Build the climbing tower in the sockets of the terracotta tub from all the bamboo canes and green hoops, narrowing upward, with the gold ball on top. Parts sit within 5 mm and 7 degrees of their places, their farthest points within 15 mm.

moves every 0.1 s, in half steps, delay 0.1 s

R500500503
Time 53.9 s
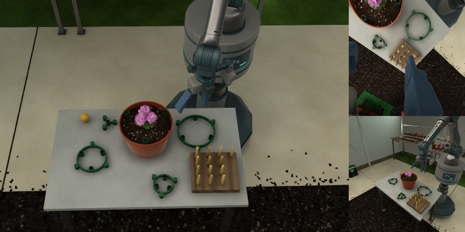C555 R535823490500600500591500542090e553700562

R500504503
R500512503e500512500
R500526503e500526500
R503538503e502540501
R502548501e501546498
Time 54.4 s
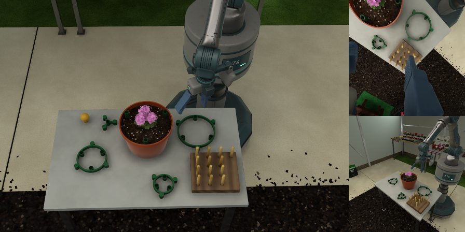C555 R535825490500600501591500542090e553702562

R502558501e499550494
R500556503e499548494
R500550503e500546497
R500544503e500544500
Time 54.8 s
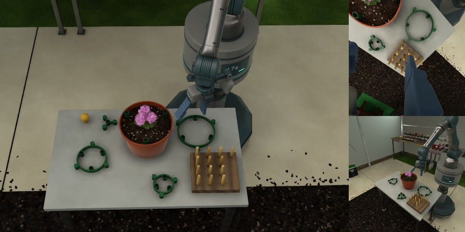C555 R535836490500600501591500542090e553712561

R500542503e502542501
R500542503e502542501
R502544504e502542501
R502544504e500544500
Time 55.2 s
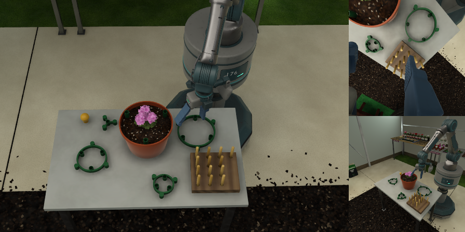C555 R535845490500600501591500542090e553721561

R502544501e500544500
R502542501e502544501
R502544501e500544500
R500542503e500544500
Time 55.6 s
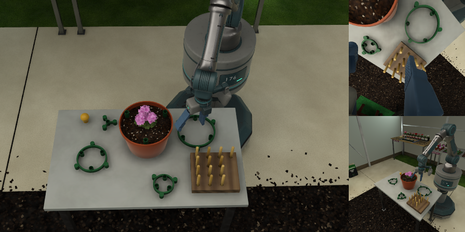C555 R535854490500600501591500542090e553730561

R500544503e500544500
R500540503e500542503
R502534501e502540507
R502520501e502528507
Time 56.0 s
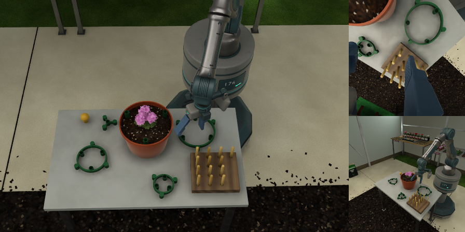C555 R535862490500600501591500542090e553739561

hold
hold
R500502503
hold
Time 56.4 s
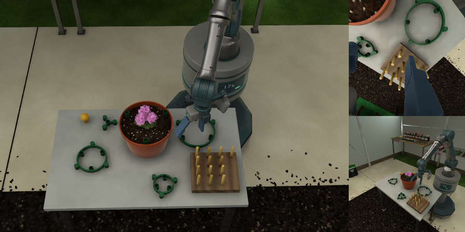C555 R535865490500600500591500542090e553742563

hold
R503494490500500500460
R505490475499500502460
R505514463499500502460
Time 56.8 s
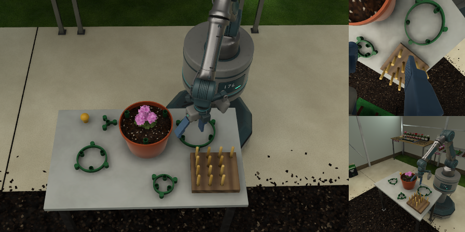C555 R535864489500600501591500542090e553743562

R506548461
R503576474498500499460
R502580494498502499469
R499570504
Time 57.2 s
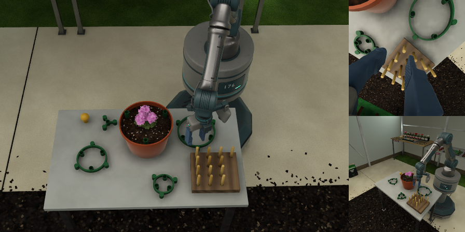C555 R536872482500600501591500542035e552748554

R501556506
R500532503
hold
hold
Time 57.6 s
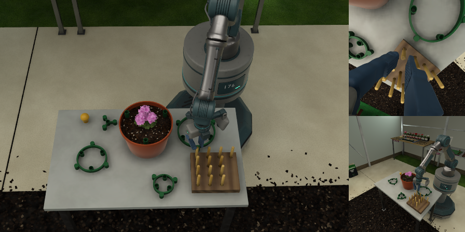C555 R536883482500600500591500541019e551753548

hold
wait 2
R502502504
hold
hold
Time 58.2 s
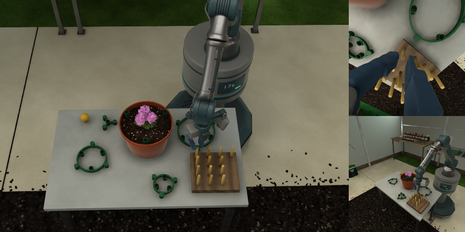C555 R536883483500600500591500541019e551752548

hold
R502522501
R502544501
R502556501500498500500
R500548500
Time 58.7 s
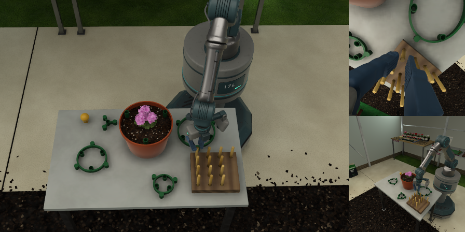C555 R536888482500600500591500541019e550755546

R497534500
R496522499
R497510500
hold
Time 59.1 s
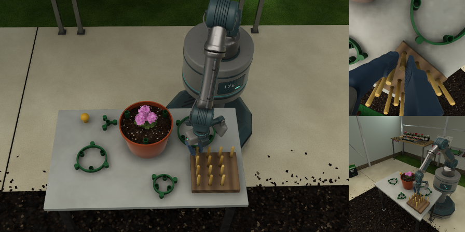C555 R535895482500600500591500542019e549759542

hold
R500500503500500500481
hold
hold
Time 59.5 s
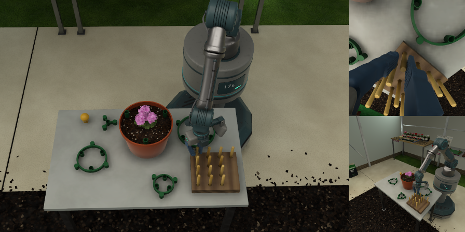C555 R535896482500600500591500542017e549759542

hold
R502498501
R502480501
R500456503
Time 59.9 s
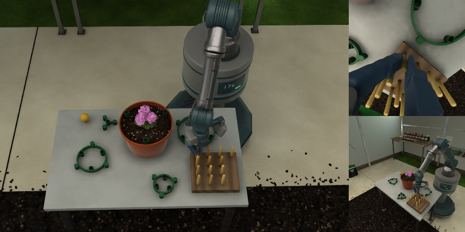C555 R535895482500600500591500542010e549759542

R500432510
R501424524
R503438554
R503462582
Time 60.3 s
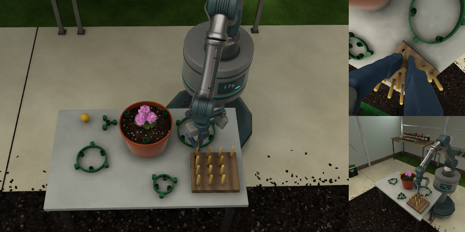C555 R535882485500600500591500542010e551752549

R503482601
R503492603
R502500605
R502504605
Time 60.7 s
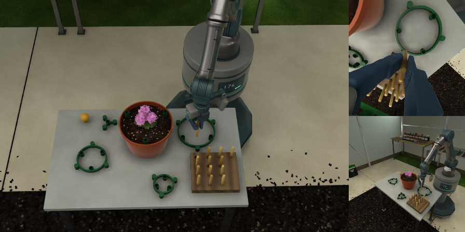C555 R536878505500600499591500542010e552742563

R502510605
R505516602
R503526595
R502534587
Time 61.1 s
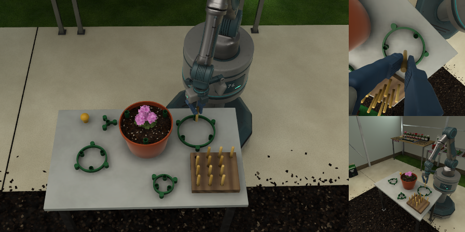C555 R536880525500600499591500542010e553737574

R501540565
R502540545
R502526523
R501510508
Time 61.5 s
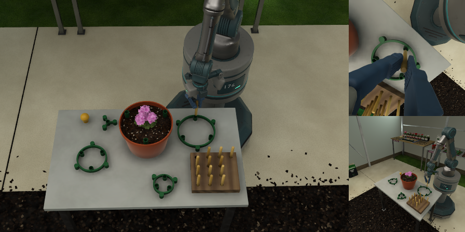C555 R536888537500600500591500542010e551737574

hold
hold
R500510503
R499520502
R499530502
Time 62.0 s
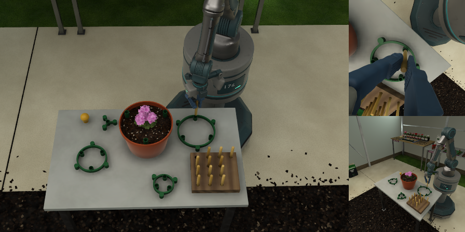C555 R536888538500600500591500542010e550738573

R500532500499500502500
R502530501
R502524501
R500522503
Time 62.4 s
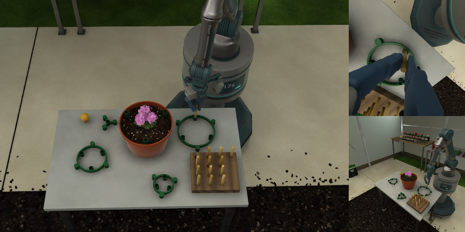C555 R536894537500600500591500542010e548741567

R500520503
R502514501
hold
hold
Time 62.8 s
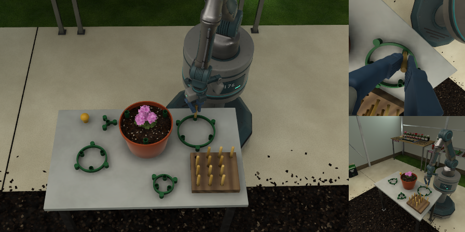C555 R536896537500600500591500542010e547742565

R502506501
R500502503500500500510
R500502503500500500509
hold
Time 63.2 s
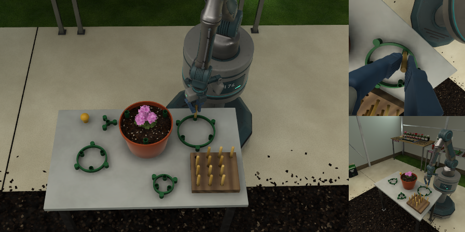C555 R536896537499600500591500542019e547742565

hold
R502498501
R503492503
R506480502
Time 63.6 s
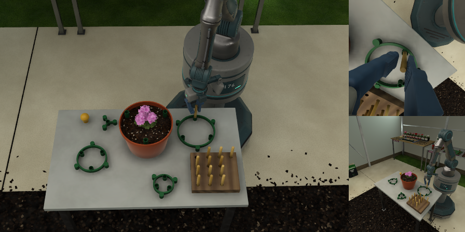C555 R536896538500600500591500542019e547742565

R505456504
R504434498500502500500
R502422478500510500500
R499424450500520500500
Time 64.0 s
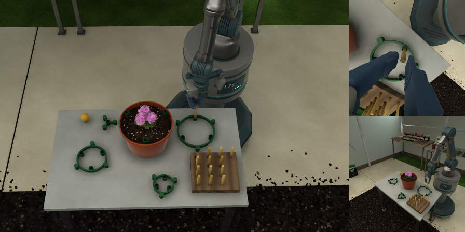C555 R537886537499600500591500541019e551737574

R498446421500528500500
R498470398500534500500
R498490385501536498500
R500496383498536499500
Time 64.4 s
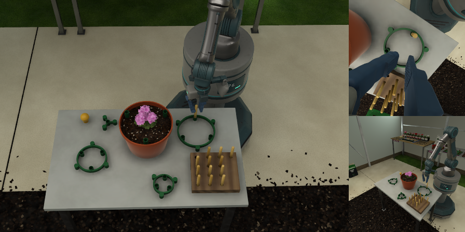C555 R536876520499600501598501521019e554736576

R498498385498536499500
R498500385497536500500
R498504385497536500500
R500508386497536500500
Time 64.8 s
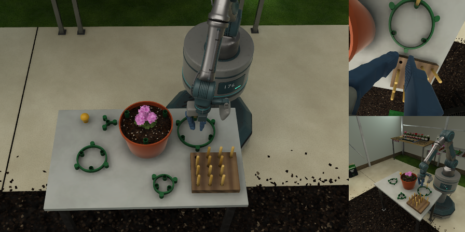C555 R536875496500600501600500495019e553743562

R499514391498536499500
R498524401498532499500
R499536425497526500500
R500540453497520500500
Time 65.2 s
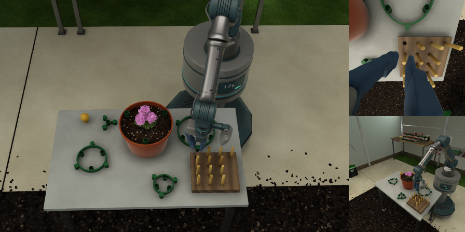C555 R536879474500600501596500472019e551753547

R499528479497512500500
hold
hold
hold
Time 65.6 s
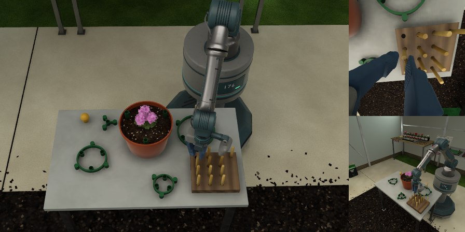C555 R536883469500600500593500464019e551759541

R503524503
R505546504
R505558504
R500548503
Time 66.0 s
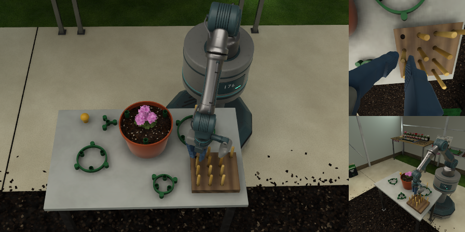C555 R536889470500600500594500465019e551761539

R497536503
R495522503
R496510505
hold
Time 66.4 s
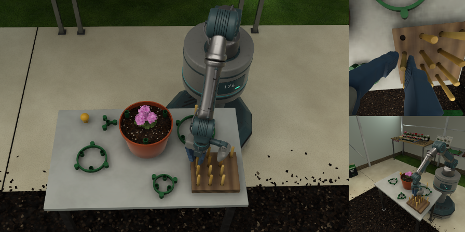C555 R535896470500600500594500465019e550765536

hold
R502500501499500502481
hold
R502500501500500500500
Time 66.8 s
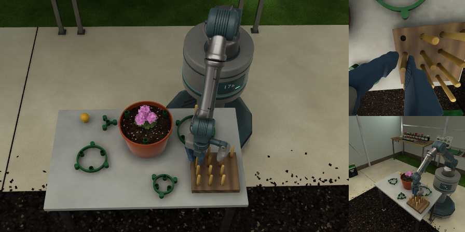C555 R535896470500600500594500465019e549765536

hold
hold
hold
R500496503
R500476503
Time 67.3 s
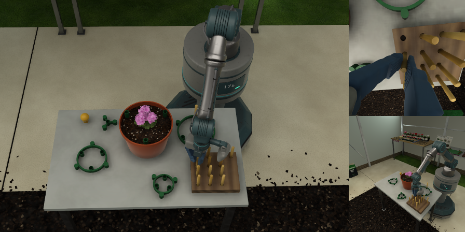C555 R535896470500600500594500465010e550765536

R500450503500502500500
R498426509500510500500
R495416519500518500500
R486426543500528500500
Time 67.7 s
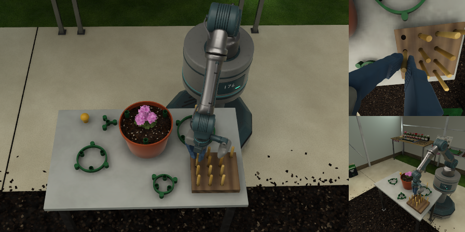C555 R535887470500600500593500462010e550760540

R476444568500536500500
R469470586500540500500
R467488592502540501500
R467510592503540500500
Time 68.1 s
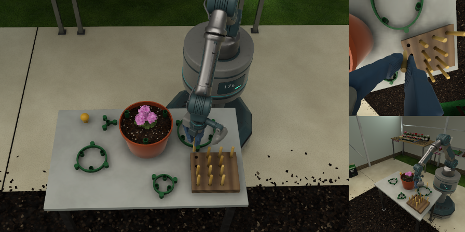C555 R531875482500600499581500442010e550749553

R466524589502540501500
R470538584500540500500
R473546574500536500500
R480554556500524500500
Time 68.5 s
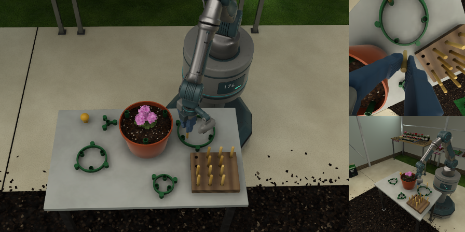C555 R524878500500600500561500421010e546745560

R487552535502510501500
R496534517
R499512507
hold
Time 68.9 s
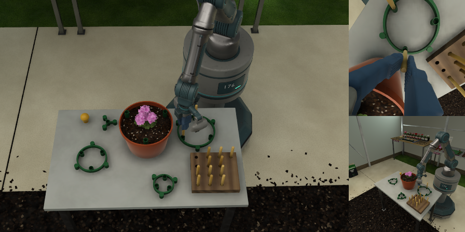C555 R521888508500600500553500415010e543747559

hold
R500510500
R497520500
R497530500
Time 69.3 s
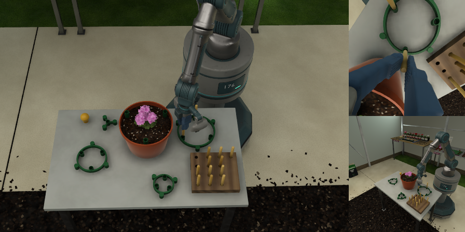C555 R521888508500600500553500415010e543747558

R499532502
R502528501
R502522501
R500524503
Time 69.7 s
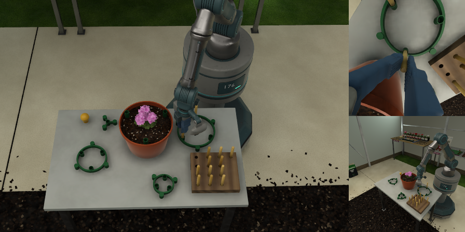C555 R520894508500600500553500415010e541750555

R500524503
R500518503
hold
hold
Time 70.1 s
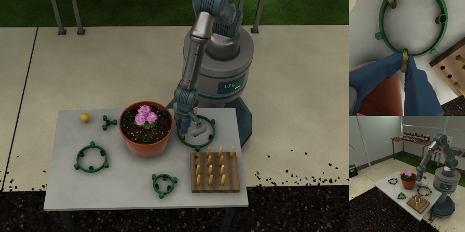C555 R520896508500600500553500415010e540752553

R502506501
R502502501498500499510
R502502501498500499509
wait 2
R500498503
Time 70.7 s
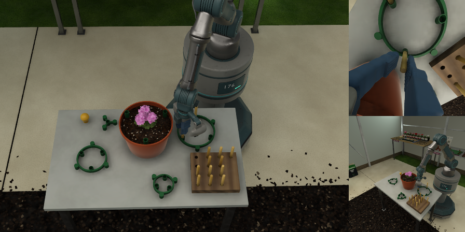C555 R520897508500600500553500415019e540752553

R503490500
R504480498
R504458498
R504440498
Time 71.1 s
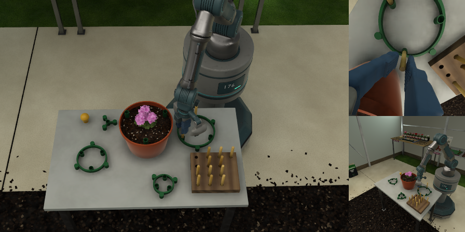C555 R521894507500600500553500415019e541750554

R513424493
R529422487
R556440473
R578466461
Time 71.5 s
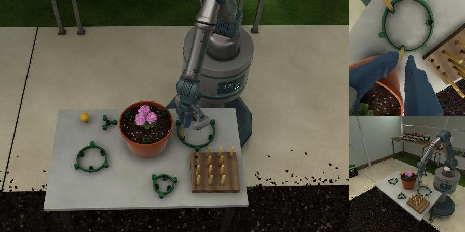C555 R523880506500600500553500415019e546744563

R590486452
R592494454
R592498454
R592500454
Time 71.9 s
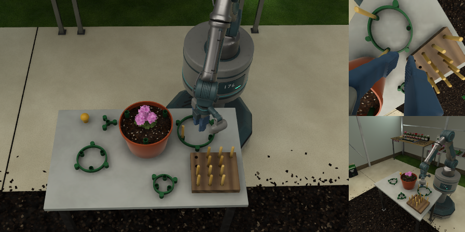C555 R540875497499600500553500415019e555743561

R593504452
R592508454
R588516456
R580526459
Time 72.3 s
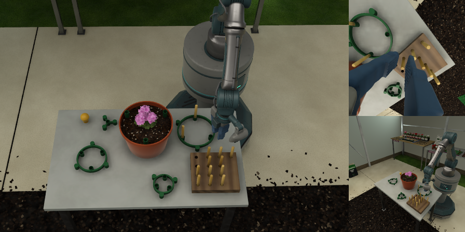C555 R559876487499600500553501415019e563746555

R560536471
R538538482
R516524493
R506510499
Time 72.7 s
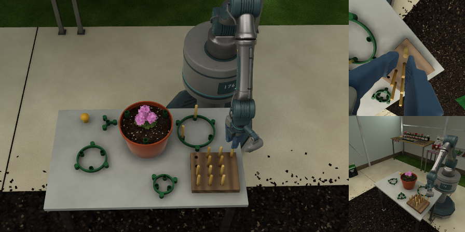C555 R572882480499600500553500415019e569751548

hold
hold
R500524503
R502546504
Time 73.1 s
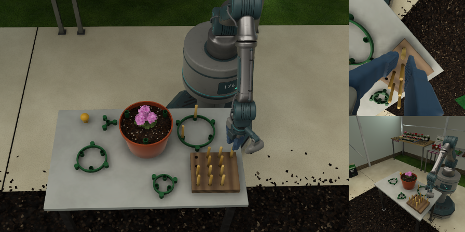C555 R572883480500600500553500415019e569752547

R502558504
R500550503
R498536506
R496522507500500500500
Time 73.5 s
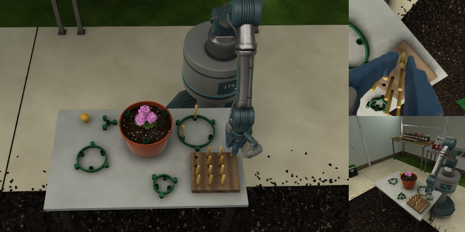C555 R572893480500600500553500415019e569756542

R498510506
hold
hold
R502500501500500500481
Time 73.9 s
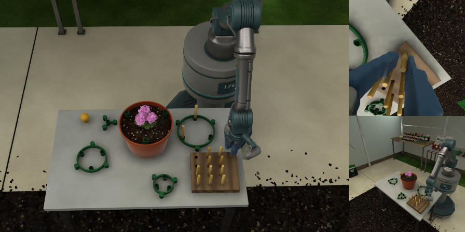C555 R572896481500600500553500415019e569758541

hold
hold
hold
hold
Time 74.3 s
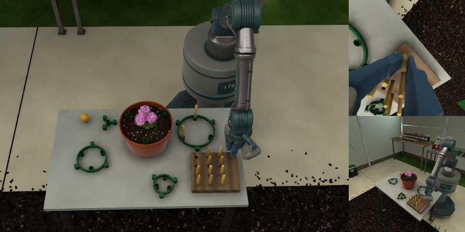C555 R572895481500600500553500415010e569758541

hold
R500490503
R500468503
R498444506
R494426511
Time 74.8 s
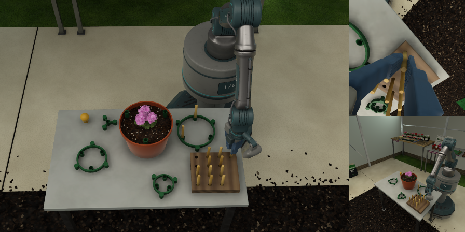C555 R572891481500600500553500415010e569756542

R482430529
R462454556
R447484578
R442502584
